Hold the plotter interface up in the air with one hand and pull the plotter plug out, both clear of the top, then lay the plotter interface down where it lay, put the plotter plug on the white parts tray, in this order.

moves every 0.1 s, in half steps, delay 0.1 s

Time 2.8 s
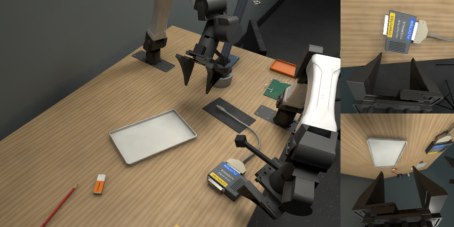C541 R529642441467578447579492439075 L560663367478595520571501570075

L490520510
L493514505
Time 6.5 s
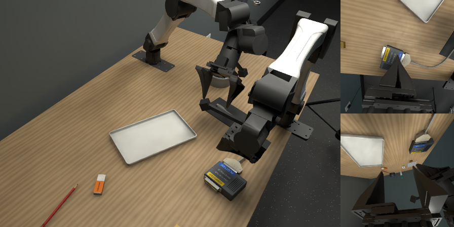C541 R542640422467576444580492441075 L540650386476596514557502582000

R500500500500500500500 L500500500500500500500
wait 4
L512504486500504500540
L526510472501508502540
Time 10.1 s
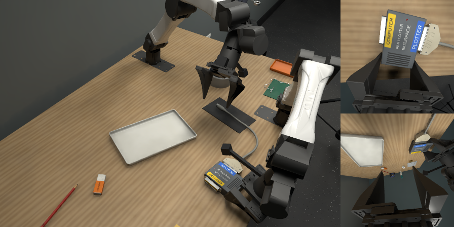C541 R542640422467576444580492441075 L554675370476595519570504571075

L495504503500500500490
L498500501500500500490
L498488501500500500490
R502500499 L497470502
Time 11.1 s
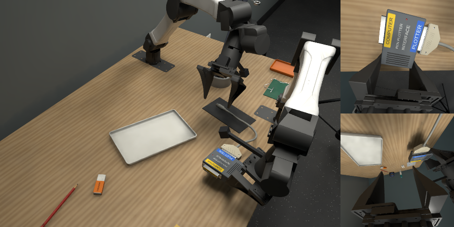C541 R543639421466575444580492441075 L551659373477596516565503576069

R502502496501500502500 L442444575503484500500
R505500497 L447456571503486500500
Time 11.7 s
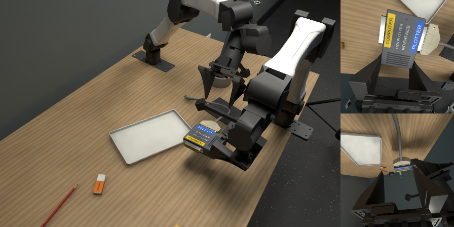C541 R543639421466575444580492441075 L539651388478597512556502583069

hold
hold
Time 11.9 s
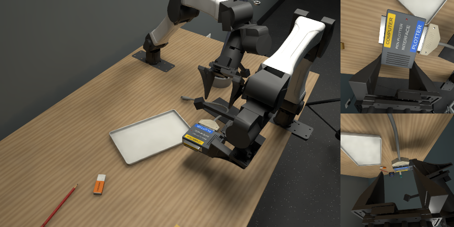C541 R543638421466575444580492441075 L538650388478597512556502583069

L493484507
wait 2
R487514478493502505500
R473524455489504508500
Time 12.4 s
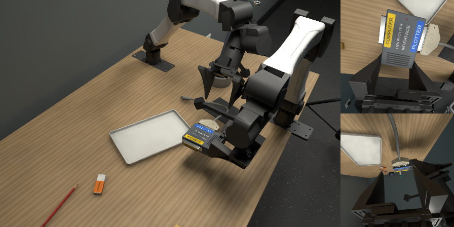C541 R543638420466575444580492441075 L538650388478597512556502583069

R470534447489504508500
R473528451489504505500
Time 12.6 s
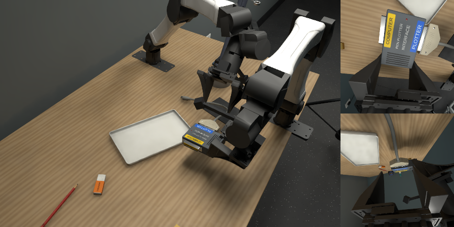C541 R541642416463572441580492440075 L538650388478597512556502583069

R479524463492502503500
R488520476
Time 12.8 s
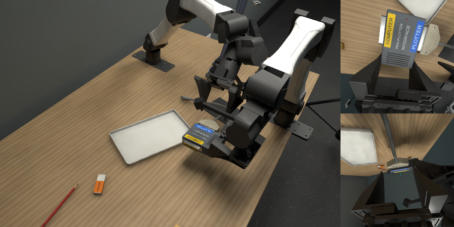C541 R538644411462569439579490440075 L538650388478597512556502583069

R493516490
hold
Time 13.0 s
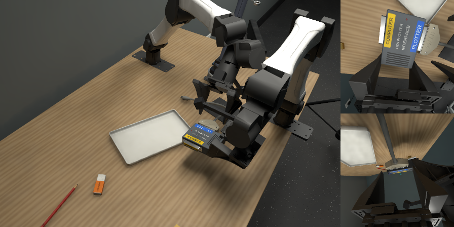C541 R538645409462569438579489440075 L538650388478597512556502583069

hold
hold
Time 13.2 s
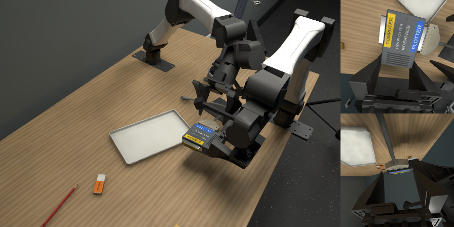C541 R538645409462569438579489440075 L538650388478597512556502583069

hold
R495516493
R495524489
R492530486
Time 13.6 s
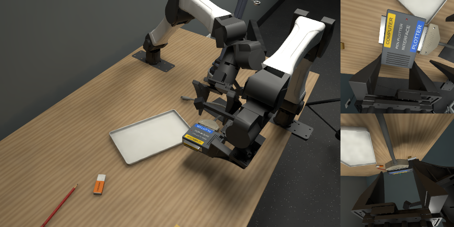C541 R538645409462569438579490440075 L538650388478597512556502583069

R490532482502498499500
R490528485
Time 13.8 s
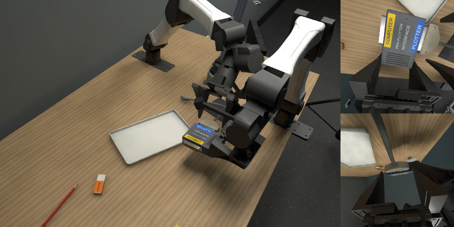C541 R537648408462569438579490440075 L538650388478597512556502583069

R491522487
R495516493501500502500
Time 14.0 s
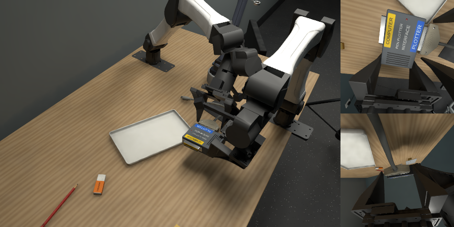C541 R536650406463569438580489440075 L538650388478597512556502583069

hold
R496508498
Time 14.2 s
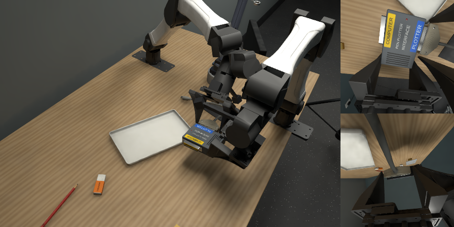C541 R536651406463569438580489440075 L538650388478597512556502583069

R496506498501500502460
R499506498501500502460
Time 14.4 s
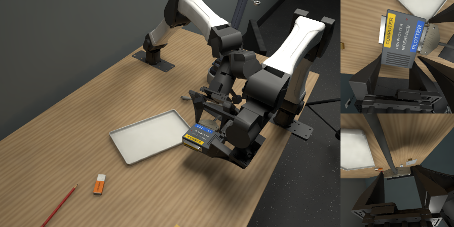C541 R536651406462569438580490440075 L538650388478597512556502583069

R496506498501500502460
R499506498500500500490
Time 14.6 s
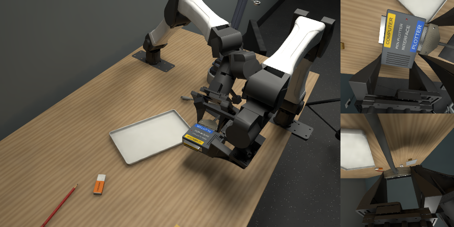C541 R536651406462569438580490440061 L538650388478597512556502583069

R498506497500500500490
R499508498501500502490
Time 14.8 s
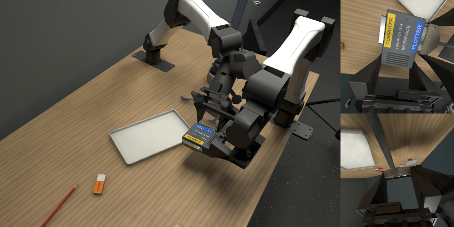C541 R536651406463569438580490440061 L538650388478597512556502583069

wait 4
R524520524512492496500 L470472467488490518500
R549532549523484494500 L447460425472482530500
R566544573534478489500 L423440383458472542500
R583554598544472486500 L404420343448464554500
R605562622553462485500 L390400319434464563500
R625566642561454482500 L377384298423464571500
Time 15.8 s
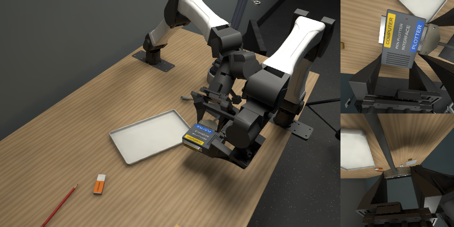C541 R537651407464570438580490441061 L538650387478597511554503584069

R624568648562458481500 L374372286421456575500
R621570652564462480500 L373366274422450580500
